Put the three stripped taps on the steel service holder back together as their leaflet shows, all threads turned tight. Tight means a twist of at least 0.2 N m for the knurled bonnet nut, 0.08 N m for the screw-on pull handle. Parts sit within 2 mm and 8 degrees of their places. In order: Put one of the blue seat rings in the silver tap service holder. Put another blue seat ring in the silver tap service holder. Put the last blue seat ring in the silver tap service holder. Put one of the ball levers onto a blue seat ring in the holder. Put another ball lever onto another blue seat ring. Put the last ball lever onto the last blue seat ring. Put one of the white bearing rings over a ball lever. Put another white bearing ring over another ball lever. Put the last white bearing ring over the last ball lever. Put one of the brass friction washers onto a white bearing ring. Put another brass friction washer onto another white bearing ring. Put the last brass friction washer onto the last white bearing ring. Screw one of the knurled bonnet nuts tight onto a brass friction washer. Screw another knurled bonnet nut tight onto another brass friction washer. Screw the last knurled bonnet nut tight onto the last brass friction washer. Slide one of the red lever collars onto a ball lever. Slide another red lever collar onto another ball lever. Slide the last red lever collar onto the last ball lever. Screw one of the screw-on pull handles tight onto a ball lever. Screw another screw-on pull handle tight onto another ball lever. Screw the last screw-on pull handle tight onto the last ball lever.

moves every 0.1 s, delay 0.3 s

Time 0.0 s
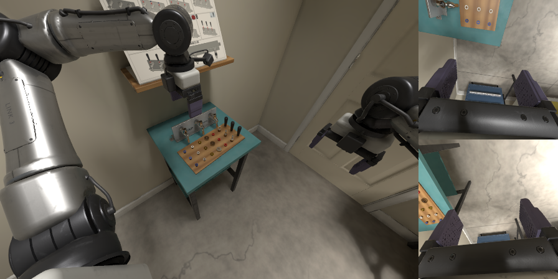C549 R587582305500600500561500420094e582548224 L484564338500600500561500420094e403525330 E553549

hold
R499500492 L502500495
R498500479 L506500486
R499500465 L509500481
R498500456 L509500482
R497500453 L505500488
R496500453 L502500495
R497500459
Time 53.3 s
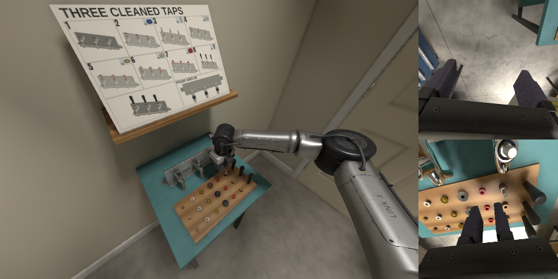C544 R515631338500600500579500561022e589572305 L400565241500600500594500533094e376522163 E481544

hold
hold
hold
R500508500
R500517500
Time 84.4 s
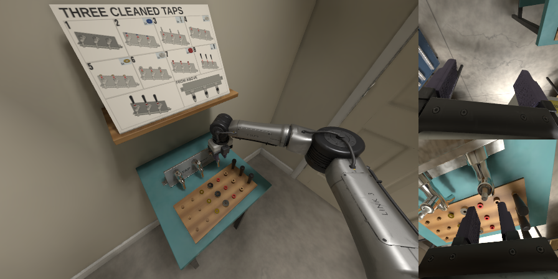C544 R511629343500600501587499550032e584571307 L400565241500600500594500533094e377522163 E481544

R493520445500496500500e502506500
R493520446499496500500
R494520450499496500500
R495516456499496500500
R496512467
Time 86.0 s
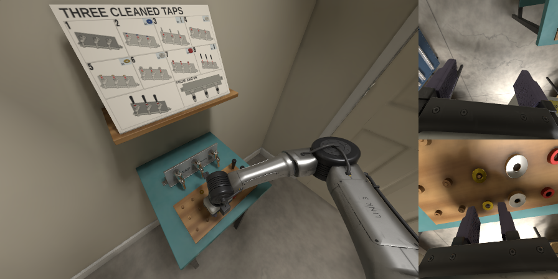C544 R506648296500600500580500561032e584580307 L400565241500600500594500533094e377522163 E481544

R500503500
hold
hold
hold
R500500500500500501496
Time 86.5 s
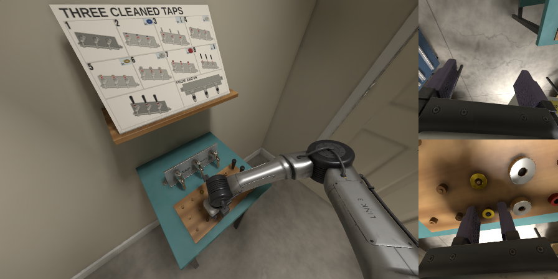C544 R506652296500600500580499561032e584582306 L400565241500600500594500533094e377522163 E481544

hold
R500500500
hold
hold
R500500500500500500496
hold
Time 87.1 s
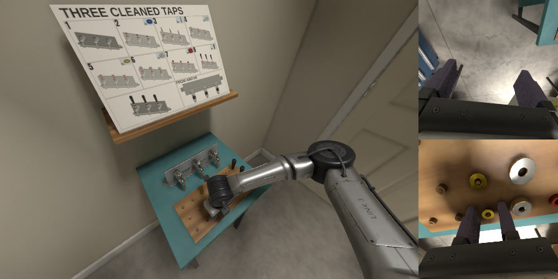C544 R506652296500600500580500561028e584582306 L400565241500600500594500533094e377522163 E481544

R500500500500500500496
hold
R500500500500500500496
hold
R500500500500500500496
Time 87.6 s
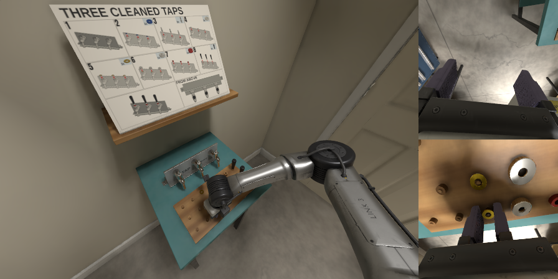C544 R506652296500600500580500561020e584582306 L400565241500600500594500533094e377522163 E481544

R500494500
R500484500
R498476505
R496473514
R492471527
R488470538501500501500e493481502 Le500500500
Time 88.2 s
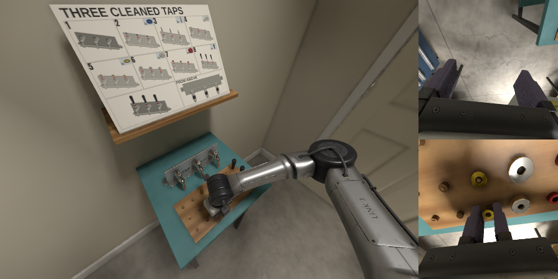C544 R506648296499600500580500561019e585579306 L400565241500600500594500533094e377522163 E481544

R485470545502500501500e490480502
R484469547502500501500
R483471548502500501500
R480475549502500502500
R477483546502500502500
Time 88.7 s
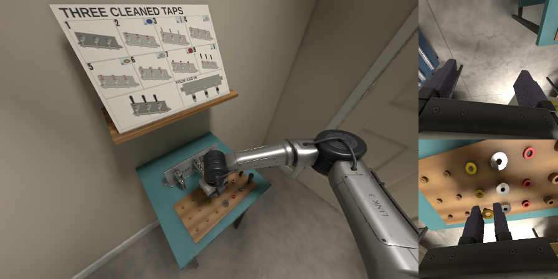C544 R501633313499600502579500561019e581570307 L400565241500600500594500533094e377523163 E481544

R476491539502500501500
R479498530502500501500
R485501520
R491501512
R495500506501500500500
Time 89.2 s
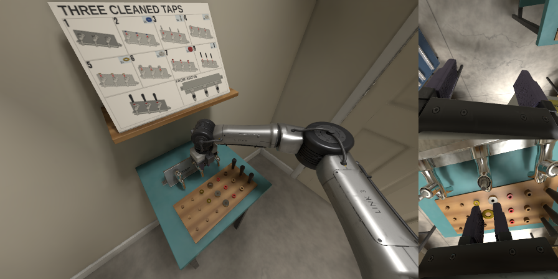C544 R490622336496600504579501561019e568567309 L400564241500600500594500533094e377521163 E481544

R498501503
hold
hold
R500500500
hold
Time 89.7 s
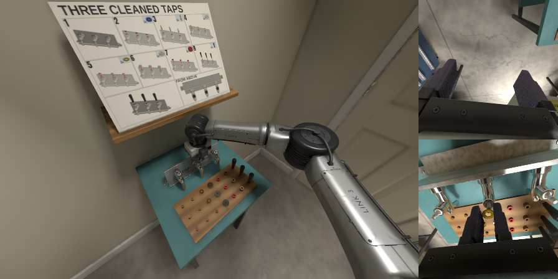C544 R486622341496600505580500561019e564568309 L400564241500600500594500533094e377521163 E481544

R500501500499500499500
R500504500496500496500
R500508500495500496500
R499510500
R500511500499500499500
R500510500
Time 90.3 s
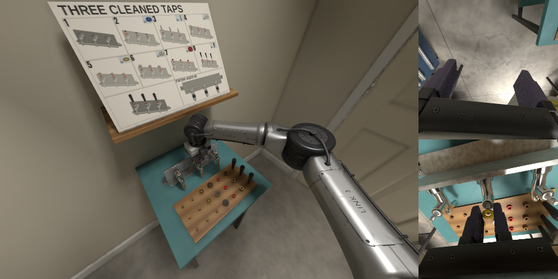C544 R486624341499600501579500561019e561569309 L400564241500600500594500533094e377521163 E481544

R500508500
R500505500
R500503500
hold
hold
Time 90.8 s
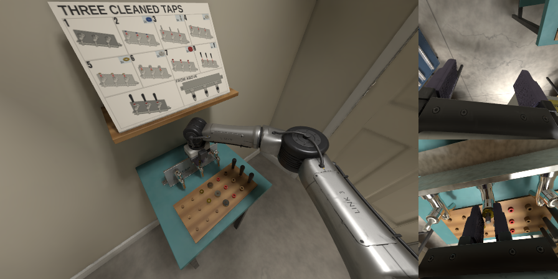C544 R486628341500600500579500561019e561571309 L400564241500600500594500533094e377521163 E481544

R500500500
hold
R500500500500500500513
hold
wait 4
R501497499
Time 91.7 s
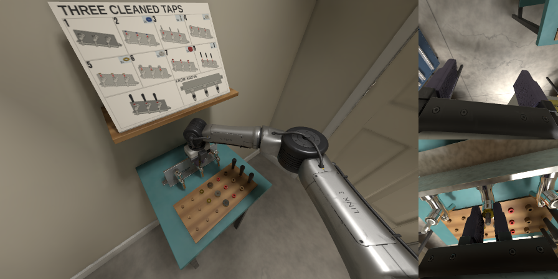C544 R486629341500600500579500561026e561571309 L400564241500600500594500533094e377521163 E481544

R503492497
R507490491
R514494482
R520501471
R524508461
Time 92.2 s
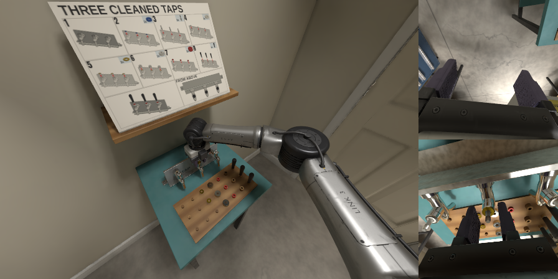C544 R487627340500600500579500561032e563570309 L400564241500600500594500533094e377521163 E481544

R521517456
R513528456
R506534459
R503533464e502512500
R502527472e501510500 Le500502500
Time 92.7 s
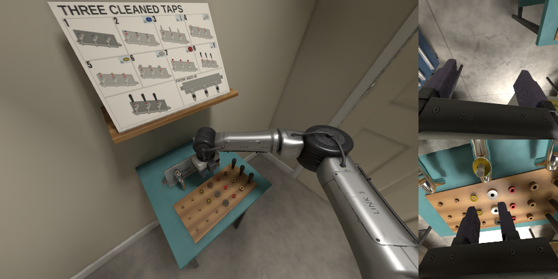C544 R497630322500600500579500561032e577572308 L400564241500600500594500533094e377522163 E481544

R501518481
R500511488
R500507493
hold
R501501499
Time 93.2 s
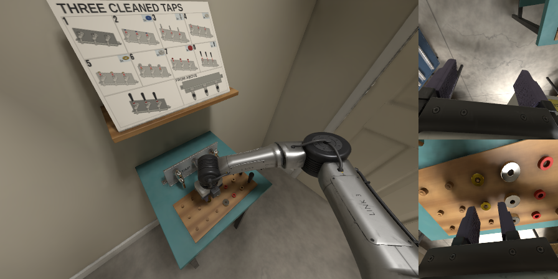C544 R498642308500600500580500561032e577576308 L400563241500600500594500533094e377521163 E481544

hold
hold
hold
R499507500 Le498496500
R499514500
R499514500
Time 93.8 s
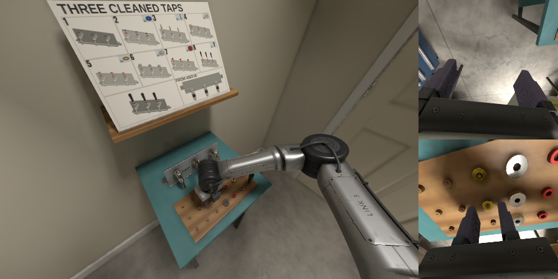C544 R498645306500600500579500561032e577577308 L400564241500600500594500533094e377521163 E481544

R500510500
R500505501
R500503500
R500501500
hold
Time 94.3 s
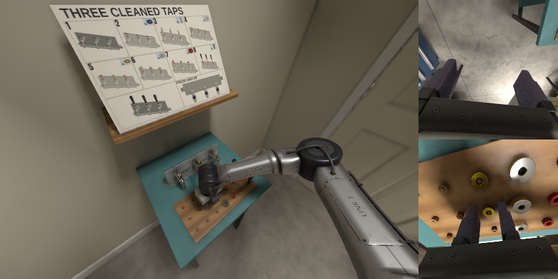C544 R498651306500600500579500561032e576581308 L400565241500600500594500533094e376522163 E481544

hold
R500500500500500500496
hold
hold
R500500500500500500496
hold
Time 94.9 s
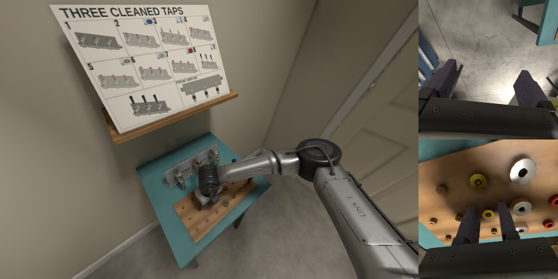C544 R498652306500600500579500561032e576581308 L400565241500600500594500533094e376522163 E481544

R500500500500500500496
hold
R500500500500500500496
hold
R500500500500500500496
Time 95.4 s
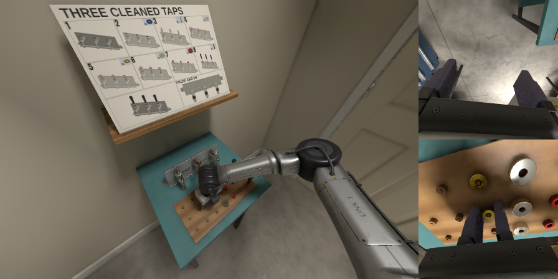C544 R498652306500600500579500561021e576581308 L400565241500600500594500533094e376522163 E481544

R500494500
R500484500
R496471502
R490461505500500501500
R478458510
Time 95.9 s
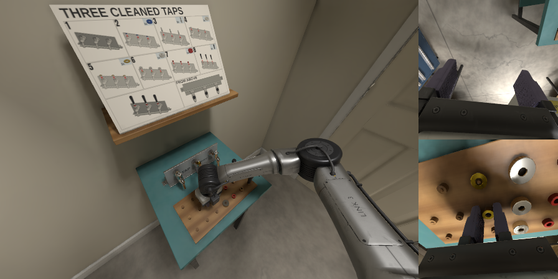C544 R498649306500600500579500561019e577580308 L400565241500600500594500533094e376522163 E481544

R466461516501500501500
R456466520502500501500
R454470522503500502500
R458475521503500502500
R466481520
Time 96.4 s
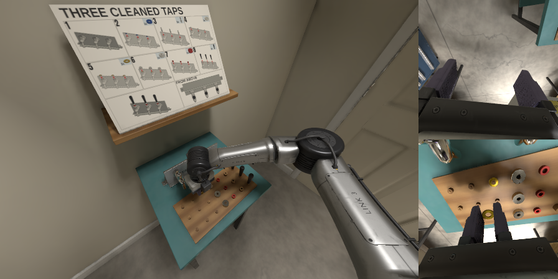C544 R485630312499600501579500561019e566571309 L400565241500600500594500533094e376522163 E481544

R474489518502500501500
R483496515
R490501513501500501500
R493504511501500501500
R494505508
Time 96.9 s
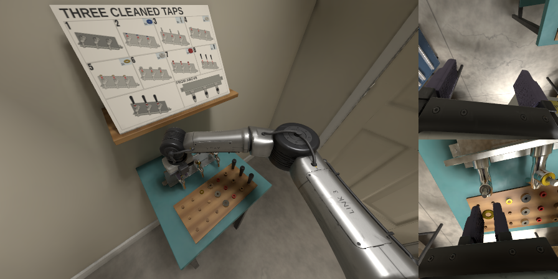C544 R469621322497600504579500561019e551568308 L400565241500600500594500533094e376522163 E481544

R496504504
R498503502
hold
hold
hold
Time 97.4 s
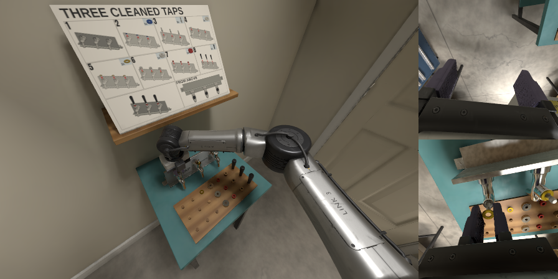C544 R466623325496600505579500561019e548569307 L400565241500600500594500533094e376522163 E481544

R501503500497500498500
R501506499494500496500
R500509499
R500510500
R500511500
R500510500
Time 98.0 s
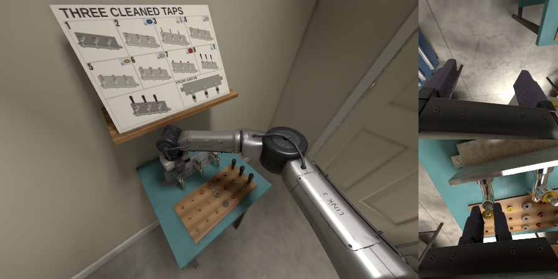C544 R466625325499600500579501561019e546571307 L400565241500600500594500533094e376522163 E481544

R500507500
R500504500
hold
hold
hold
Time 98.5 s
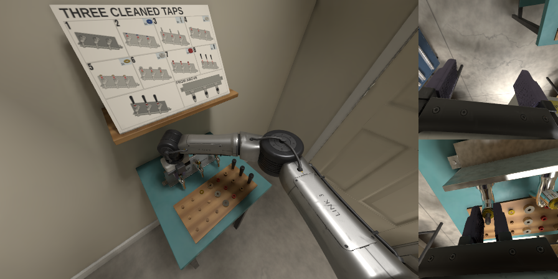C544 R466630325499600500579501561019e546573307 L400565241500600500594500533094e376522163 E481544

R500500500500500500513
hold
hold
hold
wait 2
R500497499
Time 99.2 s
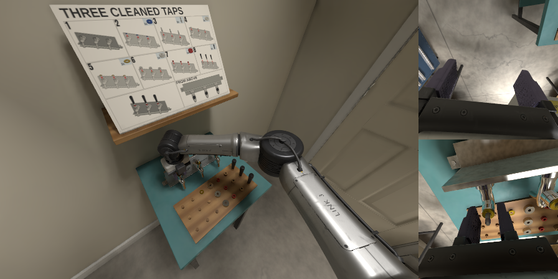C544 R466630325499600500579500561032e546573307 L400565241500600500594500533094e376522163 E481544

R502491498
R504490495e504490501
R507494492
R513502487
R522507483
R531515483
